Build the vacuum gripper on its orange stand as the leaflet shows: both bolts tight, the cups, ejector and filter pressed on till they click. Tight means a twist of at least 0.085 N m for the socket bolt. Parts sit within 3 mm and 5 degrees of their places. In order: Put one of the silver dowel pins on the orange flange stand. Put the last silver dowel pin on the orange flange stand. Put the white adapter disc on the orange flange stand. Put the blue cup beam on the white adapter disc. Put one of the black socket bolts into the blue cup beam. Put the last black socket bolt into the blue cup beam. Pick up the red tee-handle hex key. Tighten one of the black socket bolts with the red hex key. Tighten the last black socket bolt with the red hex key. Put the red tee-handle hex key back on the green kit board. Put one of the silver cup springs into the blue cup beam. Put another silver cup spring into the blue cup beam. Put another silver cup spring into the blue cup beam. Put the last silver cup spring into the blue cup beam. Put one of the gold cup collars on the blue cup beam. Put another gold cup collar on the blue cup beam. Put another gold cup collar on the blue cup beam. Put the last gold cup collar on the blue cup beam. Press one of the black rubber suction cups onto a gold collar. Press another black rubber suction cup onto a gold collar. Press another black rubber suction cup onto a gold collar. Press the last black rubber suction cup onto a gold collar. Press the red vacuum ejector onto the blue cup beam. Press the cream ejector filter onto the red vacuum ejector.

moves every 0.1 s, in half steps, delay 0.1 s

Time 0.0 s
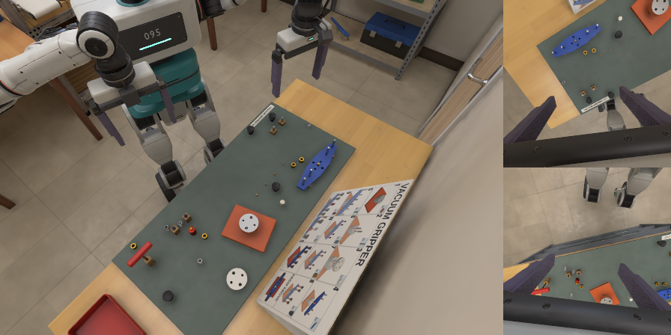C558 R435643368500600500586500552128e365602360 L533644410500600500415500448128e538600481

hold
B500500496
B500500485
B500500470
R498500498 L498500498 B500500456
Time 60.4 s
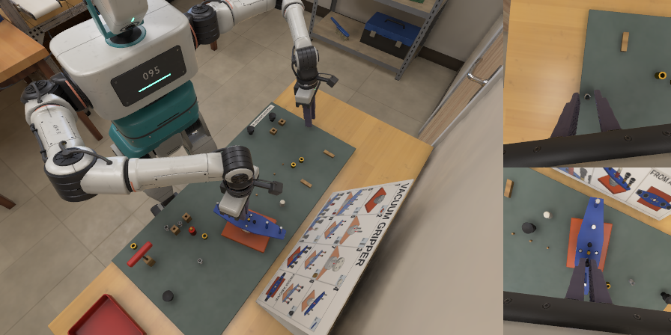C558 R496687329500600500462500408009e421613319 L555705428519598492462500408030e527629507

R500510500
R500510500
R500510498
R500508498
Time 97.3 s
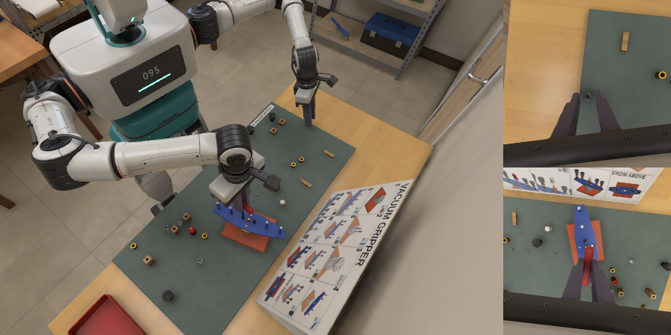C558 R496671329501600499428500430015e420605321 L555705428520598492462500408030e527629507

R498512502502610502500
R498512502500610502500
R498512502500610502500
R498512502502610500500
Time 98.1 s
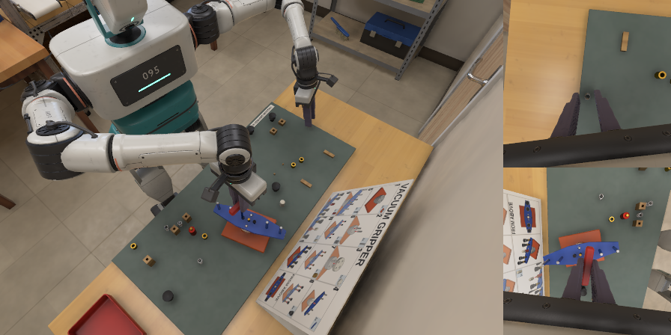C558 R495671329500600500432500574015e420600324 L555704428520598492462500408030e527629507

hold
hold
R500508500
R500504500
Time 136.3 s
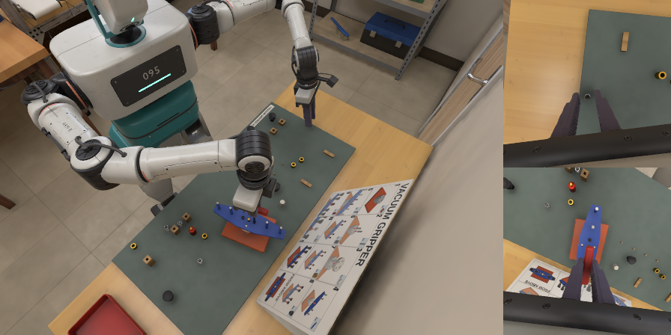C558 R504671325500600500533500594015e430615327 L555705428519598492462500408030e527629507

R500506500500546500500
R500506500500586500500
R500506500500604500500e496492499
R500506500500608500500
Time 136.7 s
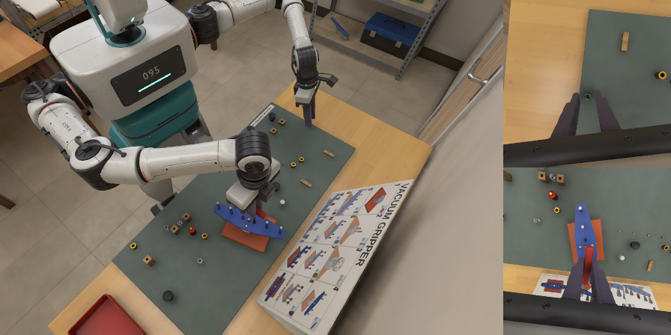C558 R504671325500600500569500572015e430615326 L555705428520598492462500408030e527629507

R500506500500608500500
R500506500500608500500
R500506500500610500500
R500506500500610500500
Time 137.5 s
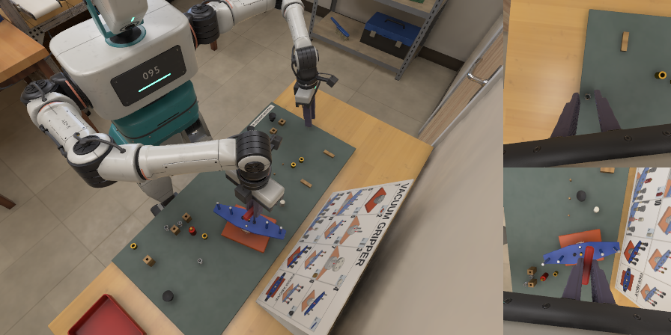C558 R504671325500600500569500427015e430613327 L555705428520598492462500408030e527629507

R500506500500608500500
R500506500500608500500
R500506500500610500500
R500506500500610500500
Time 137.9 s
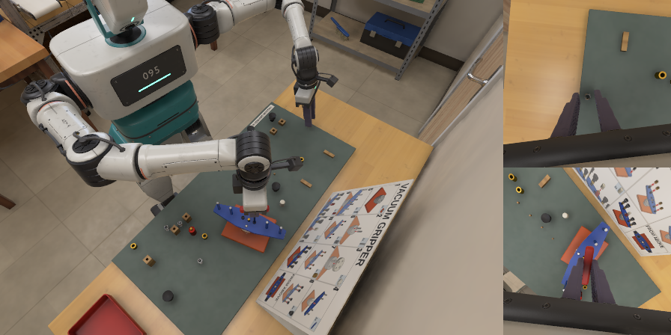C558 R504671326500600500495500400015e429612327 L555705428520598492462500408030e527629507

R502506500500608500500
R502506500500608500500
R500506500498610500500
R500506500498610500500
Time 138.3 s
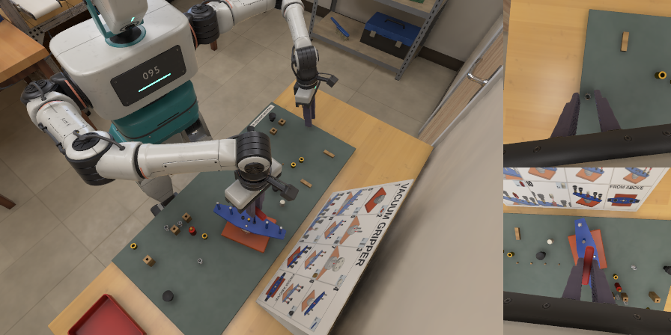C558 R504671326500600500424500435015e429612327 L555705428520598492462500408030e527629507

R500504500500608500500
R500504498500608500500
R500504500500610500500
R500504500500610500500
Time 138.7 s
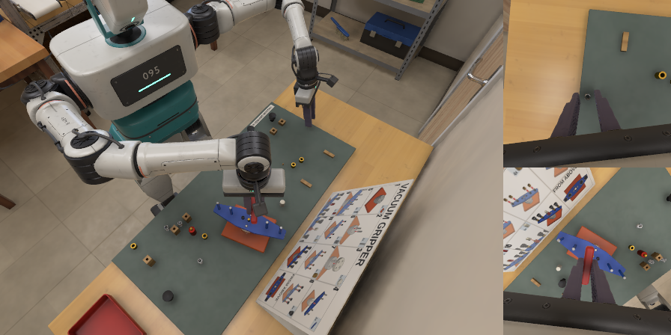C558 R504671326500600500401500510015e429611327 L555705428520598492462500408030e527629507

R500504500500608500500
R500504500500602500500e498490502
R500504500500564500500
R500504500500524500500
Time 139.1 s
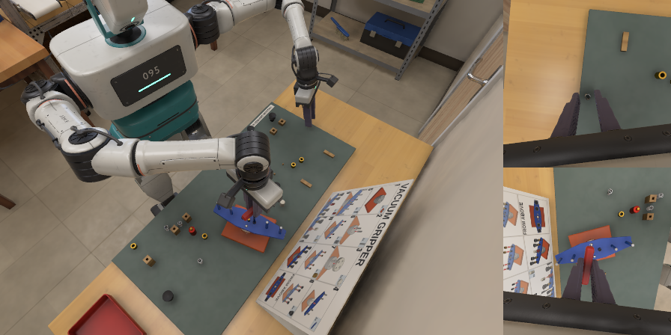C558 R504671326500600500434500575015e429609327 L555705428520598492462500408030e527629507

hold
hold
R500500498
R500496498
R500494500
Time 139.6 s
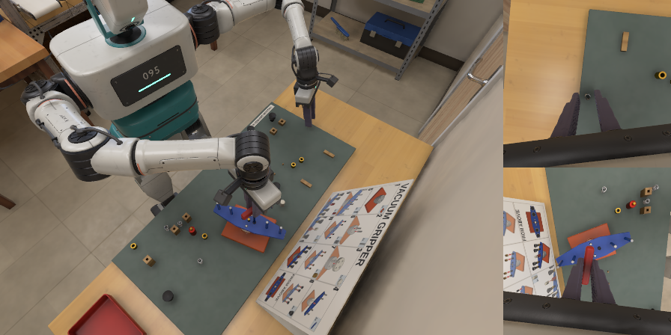C558 R504671326500600500437500578015e429608327 L555705428519598492462500408030e527629507

R500490500498492500500
R500494500498454500500
R502498500500416502500
R500500500500398502500
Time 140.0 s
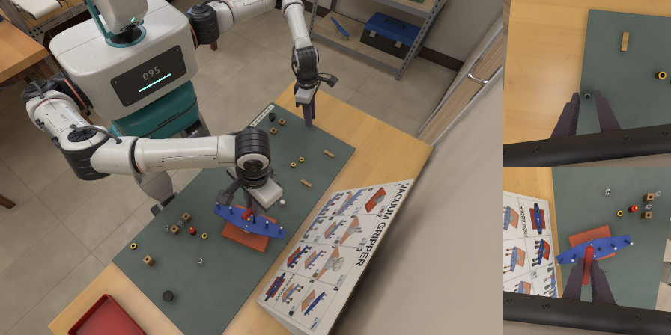C558 R504670325500600499427501568015e429608328 L555705428519598492462500408030e527629507

R500500500500394500500
R500500500500392498500
R500500500500392500500
R500500500500394500500
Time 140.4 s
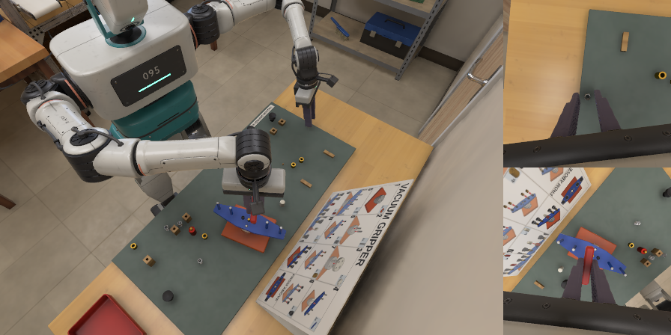C558 R504670325500600500400500496015e429610327 L555705428519598492462500408030e527629507

R500500502500394500500
R500500500500392500500
R500500500500392500500
R500500500500394500500
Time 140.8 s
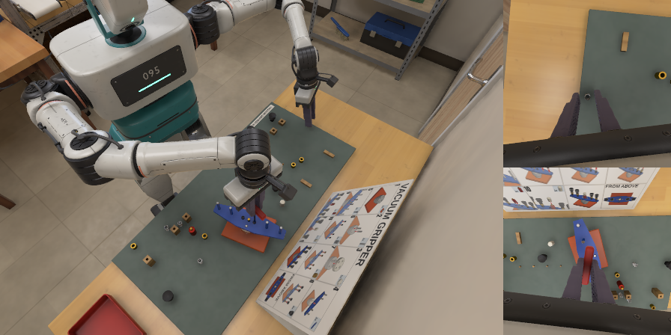C558 R504670326500600500434500425015e429611327 L555705428519598492462500408030e527629507

R500500500500394500500
R500500500500392500500
R500500500500392502500
R500500500500394502500
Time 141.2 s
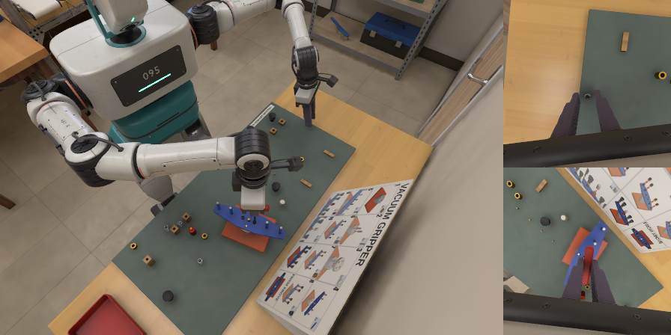C558 R504670326500600500509500400015e429612327 L555705428519598492462500408030e527629507

R500500500500394500500
R500500500500392500500
R500500500500392500500
R500500500500394500500
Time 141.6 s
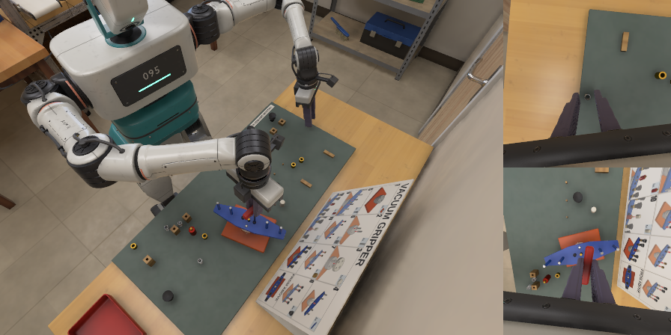C558 R504670325500600500578500438015e429613327 L555705428519598492462500408030e527629507

R500498500500394500500
R500498500500392500500
R500500500500392500500
R500502500500392502500
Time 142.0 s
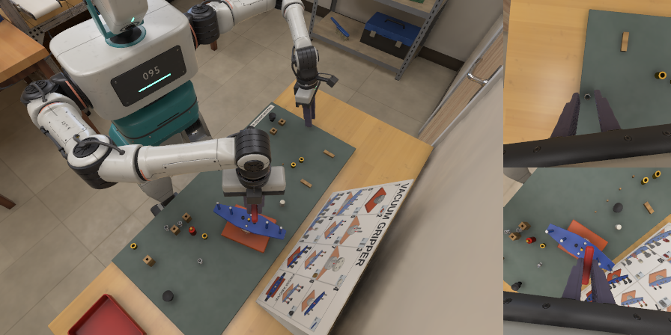C558 R504670326500600500599500514015e429614326 L555705428519598492462500408030e527629507

R500500500500394502500
R500500500500394500500
R500500500500400500500
R500504500500438500500
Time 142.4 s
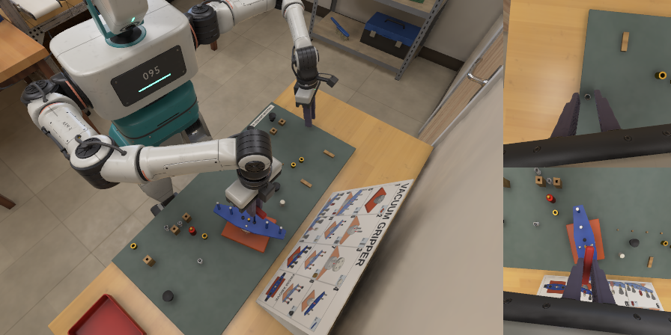C558 R504670326500600500558500581015e430615327 L555705428519598492462500408030e527629507

R500508500500478500500
R500510500
R500510500500506500500
R500508500500542500500
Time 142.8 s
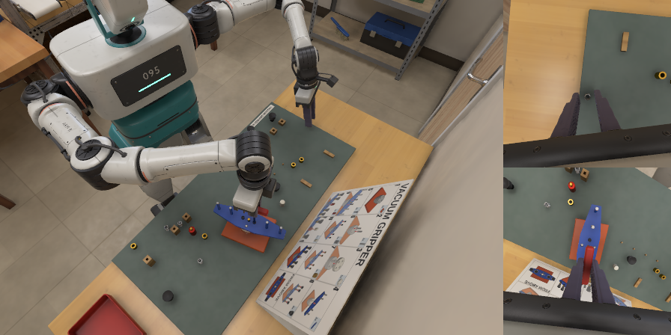C558 R504671325500600500533500594015e430615326 L555705428520598492462500408030e527629507

R500506500500578500500
R500506500500596500500
R500506500500600500500
R500506500500600500500
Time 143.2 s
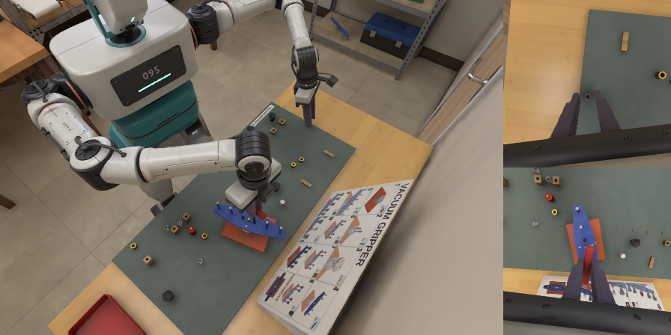C558 R504672325500600500573500568015e430615326 L555705428520598492462500408030e527629507

R500506500500600500500
R500506500500600500500
R500506500500600500500
R500506500500600500500e498494500
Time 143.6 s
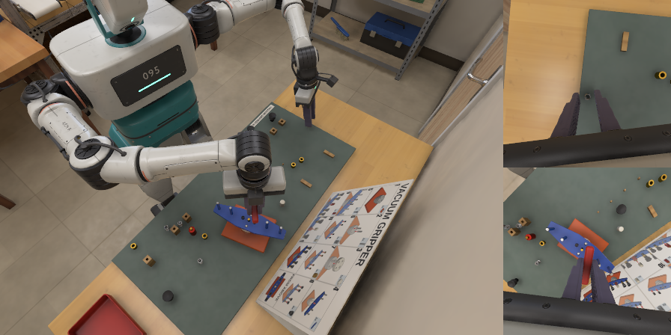C558 R504672325500600499600500500015e430615326 L555705428520598492462500408030e527629507

R500506500500598500500
R500506500500598500500
R500506500500600500500
R500506500500600500500
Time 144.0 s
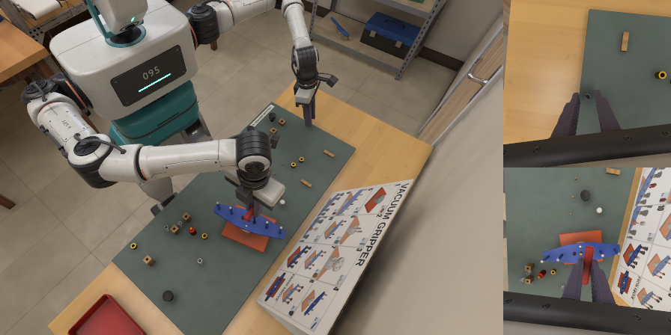C558 R504672325500600500574500433015e430614327 L555705428520598492462500408030e527629507

R500506500500600498500
R500506500500600498500
R502506500500598500500
R502506500500588500500
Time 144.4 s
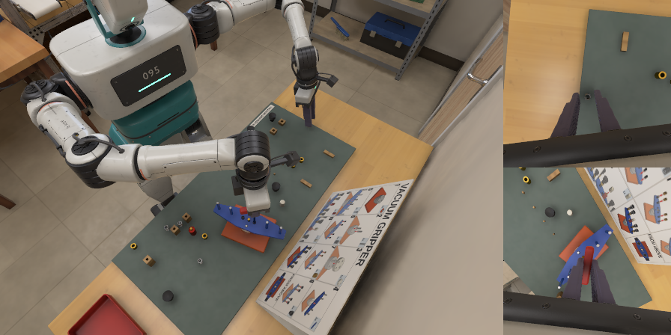C558 R504672326500600499509499400015e429613326 L555704428520598492462500408030e527629507

R502506500500578500500
R502506500500572500500
R502506500500570500500
R500506500500570498500
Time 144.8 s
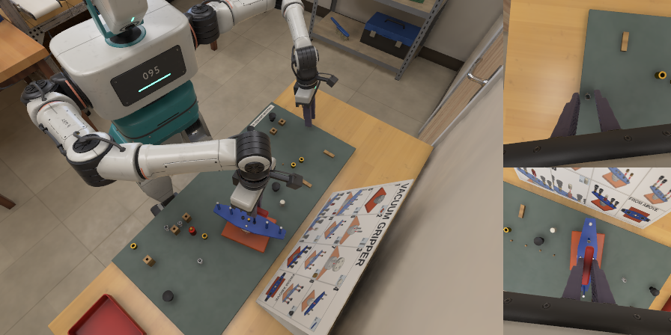C558 R504672326499600500451500413015e430612327 L555704428520598492462500408030e527629507

R500506500500570498500
R502506498500572500500
R502506498500568500500
R502506498500544500500
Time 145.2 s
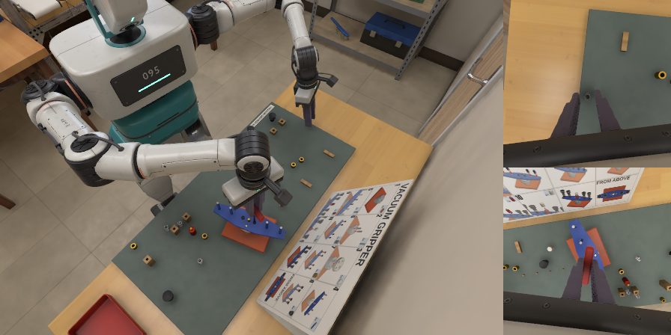C558 R504672326500600500415500448015e429612327 L555704428520598492462500408030e527629507

hold
hold
R500504500500494500500
R500504500500486500500
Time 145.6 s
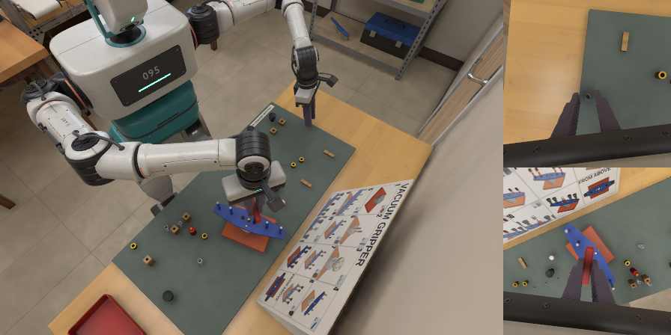C558 R504672326500600500407500464015e429612327 L555704428520598492462500408030e527629507

R502500498500488500500
R502496498
R500492500
R500488500498494498500
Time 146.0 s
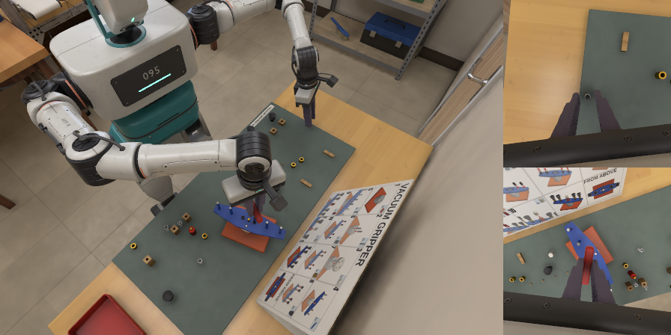C558 R504672326500600500410500457015e429612327 L555705428519598492462500408030e527629507

R500492500500458500500
R500496500500420500500
R500500500500404500500
R500498500500408500500
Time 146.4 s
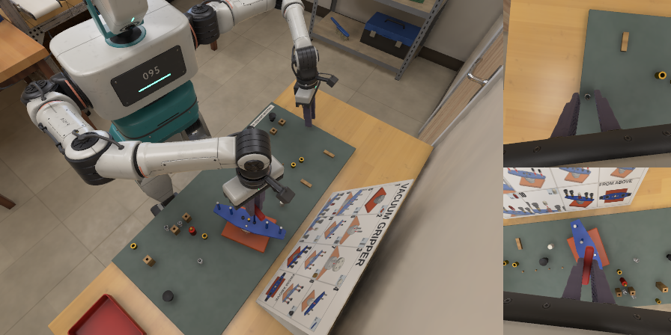C558 R504670326500600500427500432015e429611327 L555705428519598492462500408030e527629507

R498484498500442500500
R491470498500476500500
R467466489500482500500
R442474480500472500500
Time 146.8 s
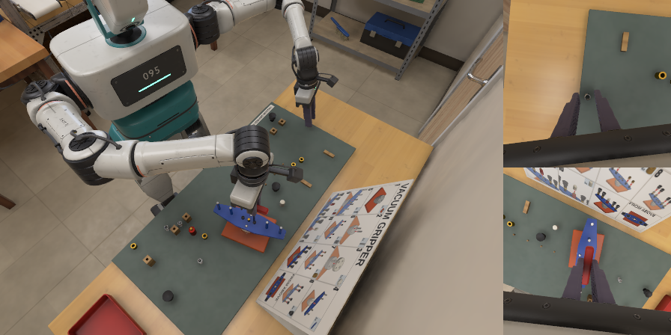C558 R503667325500600500465500406015e428610327 L555705428519598492462500408030e527629507

R429490475502464502500e431488450
R425504476502462502500
R425512478500462502500
R423514476500462502500
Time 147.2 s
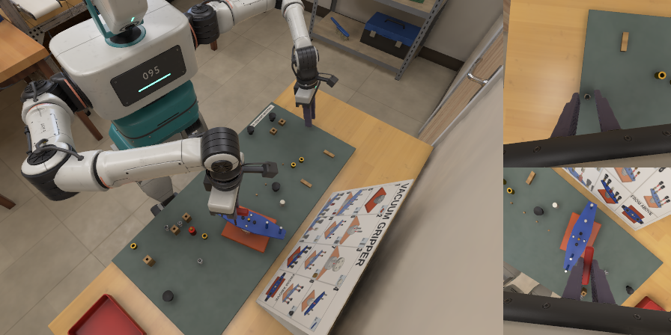C558 R489664320501600500489500401015e414608316 L555705428519598492462500408030e527629507

R423512474502462502500
R423510476502464502500
R425512476500464502500
R425512476500462502500
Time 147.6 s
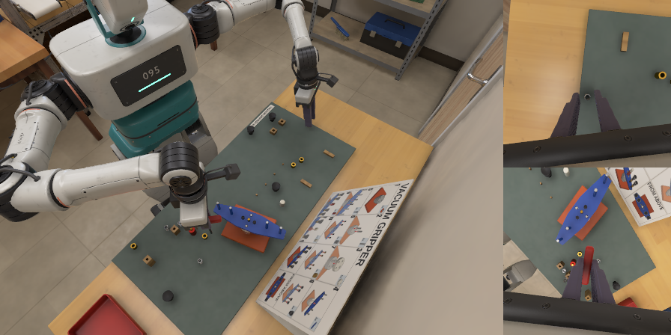C558 R472666315501600500518500402015e398610308 L555705428519598492462500408030e527629507

R425512474500462502500
R425512474500462502500
R425512476500462502500
R423510476500462502500
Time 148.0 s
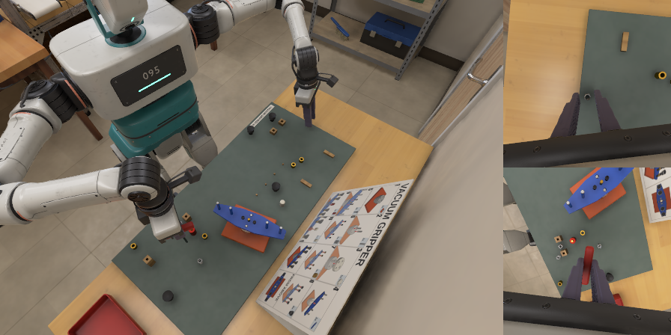C558 R456669309501600500545500411015e381614304 L555705428519598492462500408030e527629507

R423510474500464502500
R425512476500464502500
R427516475500462500500
R432520478500466500500
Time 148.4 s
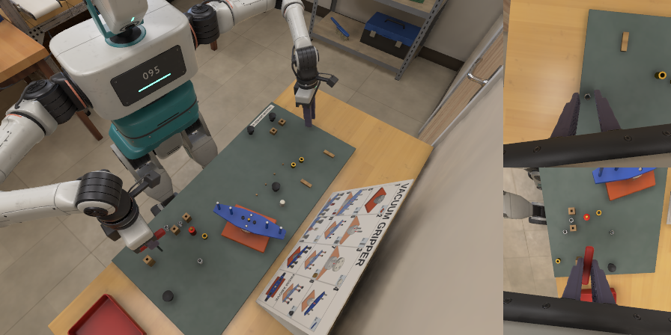C558 R439672304500600500568500427015e365618304 L555705428519598492462500408030e527629507

R456526485500478502500
R482530494500490502500e482506504
R495522497
hold
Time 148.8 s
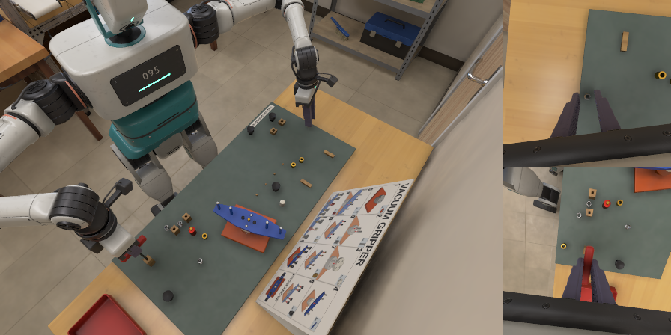C558 R429677301500600500580500440015e355621305 L555705428519598492462500408030e527629507

hold
hold
hold
R500504502
R500508500
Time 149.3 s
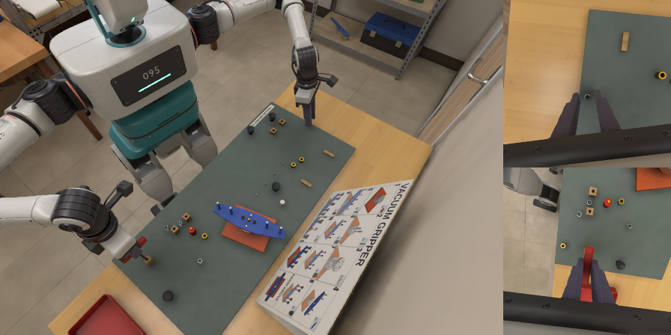C558 R429678300500600500580500440015e354621305 L555705428519598492462500408030e527629507

R500510500
R498510500
R498512500
R500512500
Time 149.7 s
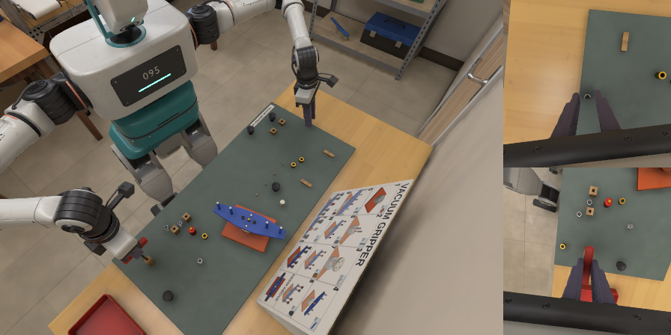C558 R429680301500600500580500440015e354622305 L555705428519598492462500408030e527629507

R500510500
R500510500
R500510500
R500510500
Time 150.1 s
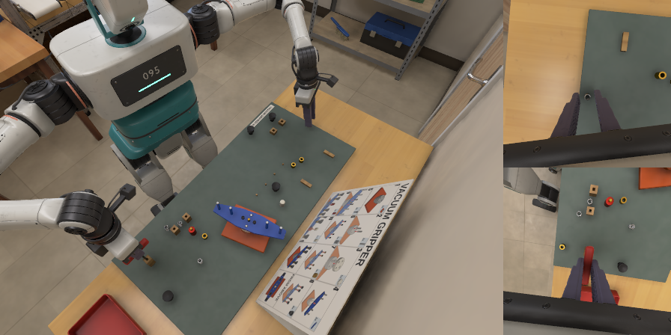C558 R429683301500600500580500440015e354623305 L555705428519598492462500408030e527629507

R500510500
R500510500
R500512500
R500512500
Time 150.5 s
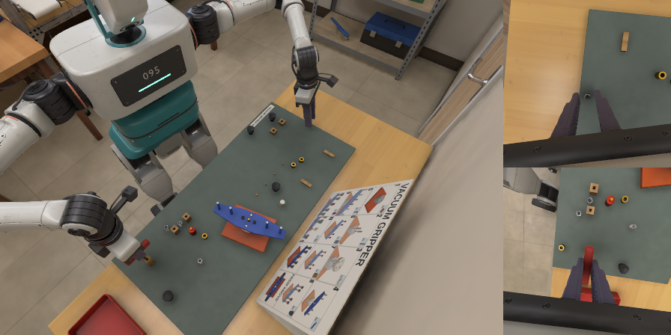C558 R429685301500600500580500440015e354624305 L555705428519598492462500408030e527629507

R500510500
R500510500
R500510500
R500510500
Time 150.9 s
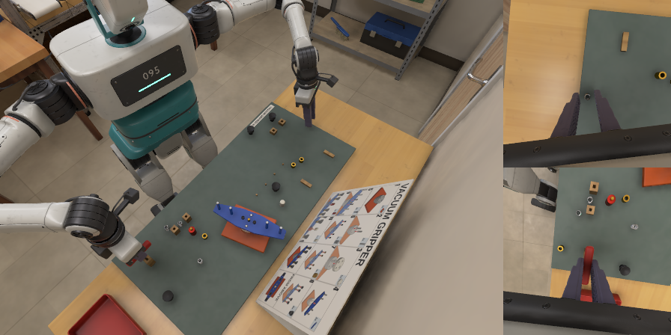C558 R429688301500600500580500440015e354624305 L555705428519598492462500408030e527629507

R500510500
R500510500
hold
hold
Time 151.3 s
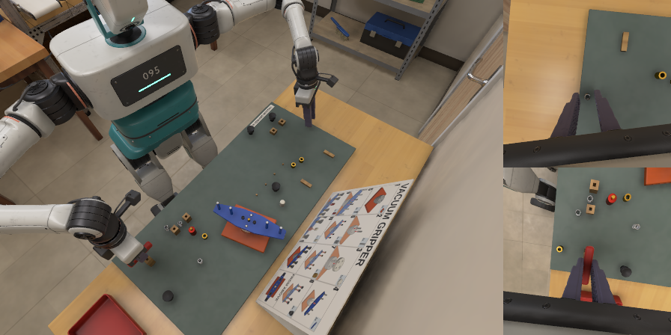C558 R429690300500600500580500440015e354625305 L555705428519598492462500408030e527629507

R500502500500500500514
R500502500500500500513
hold
hold
R500498500
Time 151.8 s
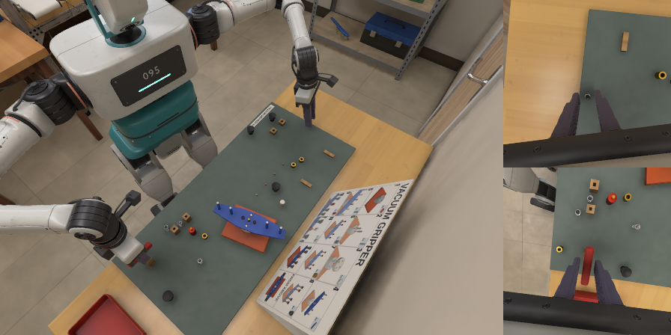C558 R429690300500600500580500440028e354625305 L555705428519598492462500408030e527629507

R500482500
R500464502
R504446507502508500500
R505438515503520497500
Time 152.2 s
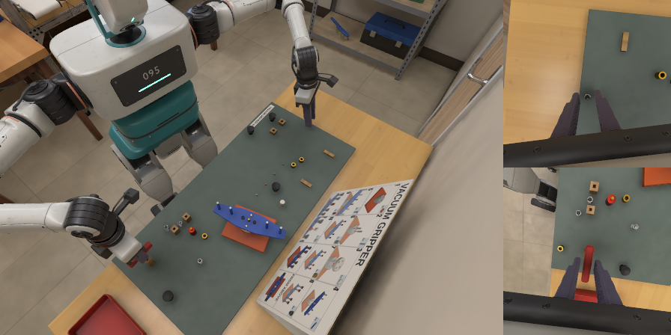C558 R429686301500600500580500440028e354624305 L555705428519598492462500408030e527629507

R506458525503528497500
R507484531505534495500
R509500533505538495500e495492503
R509506533505538495500
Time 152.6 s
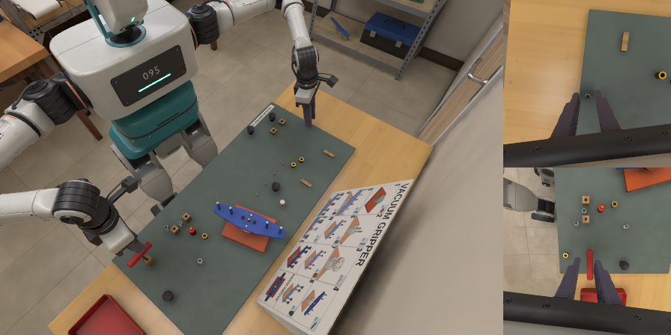C558 R430677306503600502567500426028e354622305 L555705428519598492462500408030e527629507

R511506532505536493500
R511506532505538493500
R509508531505538493500
R509508531505536493500
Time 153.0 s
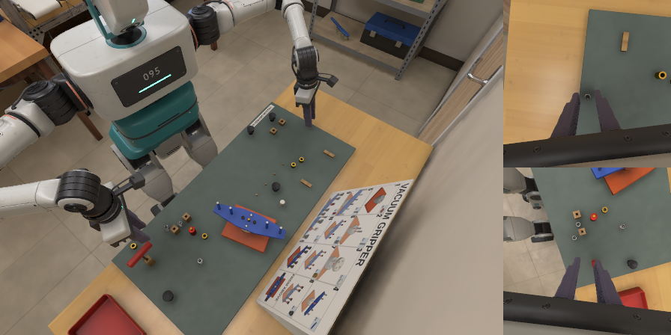C558 R432678313509600504543500410028e352621306 L555705428519598492462500408030e527630507

R511506530503536493500
R511506530503538493500
R511510530500538492500
R508516529500538492500
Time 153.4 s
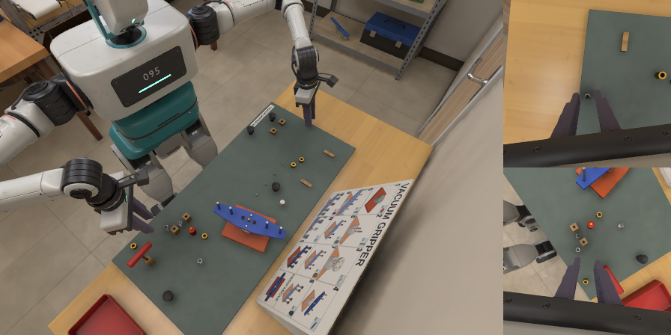C558 R434680320515599502516500401028e351622306 L555705428519598492462500408030e527630507

R508534527500534492500
R507558523501530494500
R505582513501518496500
R503592505e502528498
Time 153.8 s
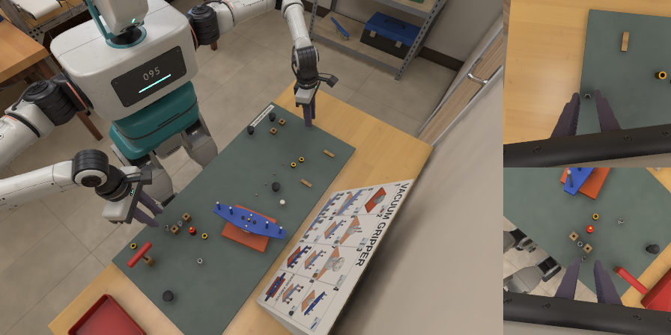C558 R436688325520598497490500401028e350625306 L555705428519598492462500408030e527630507

R500576500e504520499
R498550500
R498524500500500500500
hold
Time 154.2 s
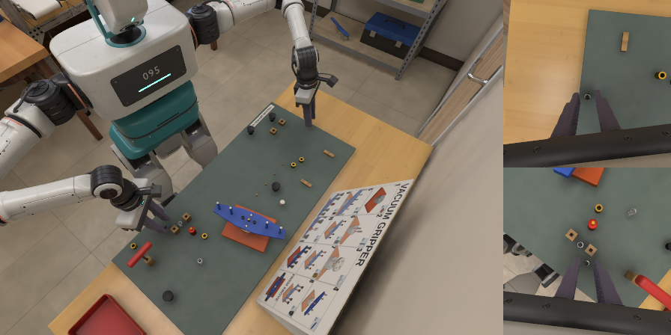C558 R436704326521598497487500401028e351630306 L555705428519598492462500408030e527629507

hold
R500500500
R500504500
R498506502
R498508502
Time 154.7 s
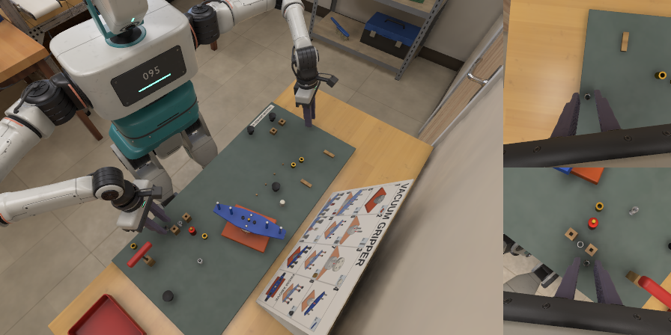C558 R436705326521598497487500401028e351630306 L555705428519598492462500408030e527629507

R500510500
R500510500
R500510500
R500510500
